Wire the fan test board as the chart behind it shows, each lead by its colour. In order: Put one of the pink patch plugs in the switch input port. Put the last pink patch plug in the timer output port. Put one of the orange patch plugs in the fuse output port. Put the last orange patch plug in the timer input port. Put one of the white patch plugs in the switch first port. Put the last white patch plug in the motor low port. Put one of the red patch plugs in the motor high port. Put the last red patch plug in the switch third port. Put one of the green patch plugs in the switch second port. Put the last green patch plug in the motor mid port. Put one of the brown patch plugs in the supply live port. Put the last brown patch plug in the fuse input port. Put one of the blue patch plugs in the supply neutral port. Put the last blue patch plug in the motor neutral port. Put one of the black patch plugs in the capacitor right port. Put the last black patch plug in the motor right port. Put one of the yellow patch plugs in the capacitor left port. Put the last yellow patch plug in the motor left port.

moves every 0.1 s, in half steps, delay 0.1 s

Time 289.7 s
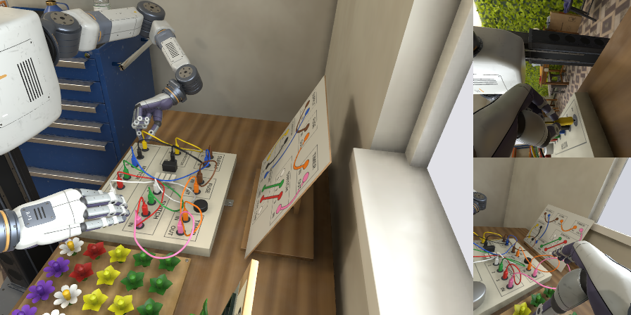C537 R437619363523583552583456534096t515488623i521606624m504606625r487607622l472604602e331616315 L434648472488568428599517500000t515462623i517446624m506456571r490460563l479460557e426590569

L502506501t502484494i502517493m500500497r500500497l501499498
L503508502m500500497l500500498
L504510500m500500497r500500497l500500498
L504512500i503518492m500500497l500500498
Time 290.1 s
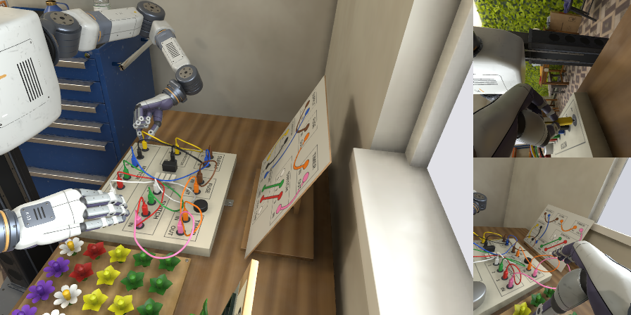C537 R437619363523583552583456534096t515488623i521606624m504606625r487607622l472604602e331616315 L434648472488568428599517500000t513461623i516446625m506456567r490460560l479460554e426591569

L504514500
L505518503t503484494m500499497r500499498l500499498
L508516502t502489496i496512495
L511518501t501495499i494505498m500499500r499498500l500499500
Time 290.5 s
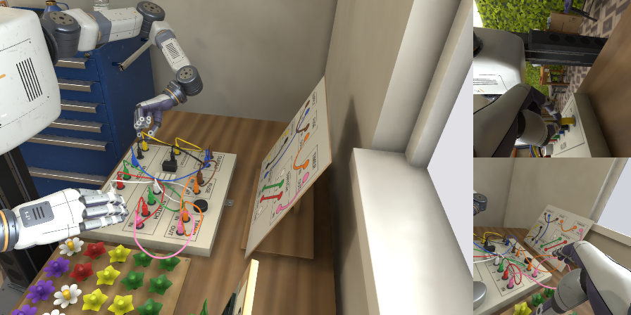C537 R437619363523583552583456534096t515488623i521606624m504606625r487607622l472604602e331616315 L434648473488568428598518500000t515461623i524448625m506456564r490459557l479459552e426591569

Lt501497499i495504498m500501503r499499502l500500502
L509514496
L506512494i501508498m500501504r500501503l501501502
L503512495l501501502
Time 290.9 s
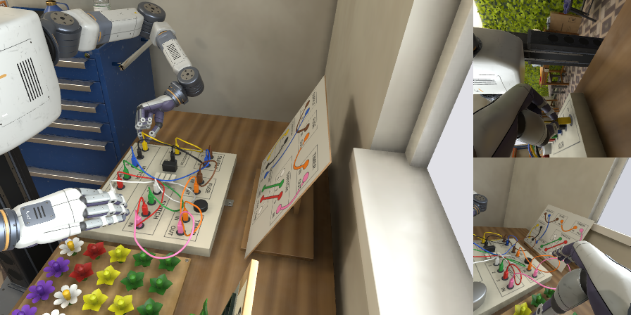C537 R437619363523583552583456534096t515488623i521606624m504606625r487607622l472604602e331617315 L435649473488568428598518500000t512459622i516444625m506456566r490458559l478459553e426591569

L501512494
L501512494m500500501r500500501
hold
hold
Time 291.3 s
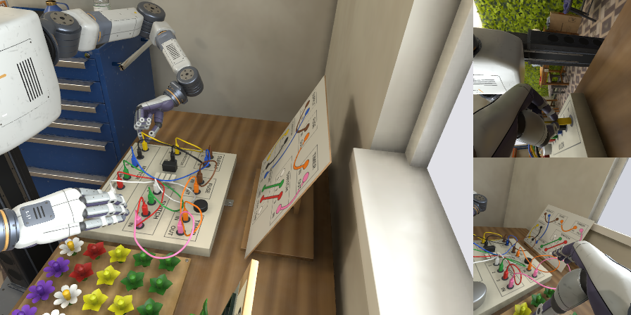C537 R437619363523583552583456534096t515488623i521606624m504606625r487607622l472604602e331616315 L435649473488568428598517500000t512460622i516445626m506457568r490459561l479460555e426591569

L503512495t503498500i501506498m500500501l500500501
L503510495t503503501i500500499m500500502r500500502l500500502
L504504497t503508502i499493500m500499503r500501503
L503498499503500499500t503509502i499492500m500499503r500501503l500500502
